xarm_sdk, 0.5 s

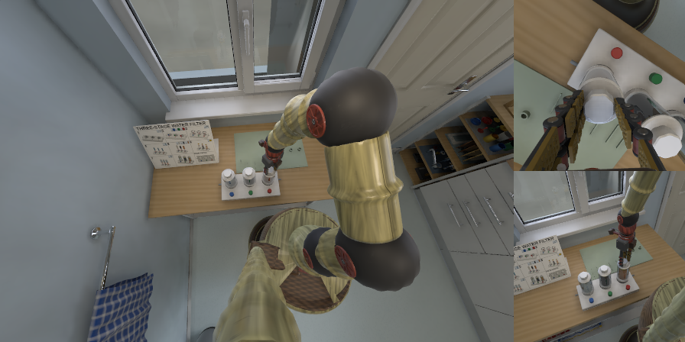R 375 203 216, 0 0 -100, -78 63 0, 40. Camera 30 206 1065, 35 7 -93, 20 -98 0
arm.set_servo_cartesian([375.3, 203.4, 216.2, 180.0, 0.2, -129.0])
arm.set_gripper_position(258)

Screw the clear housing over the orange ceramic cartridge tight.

arm.set_servo_cartesian([375.2, 202.6, 216.0, 180.0, 0.1, -132.0])
arm.set_gripper_position(368)
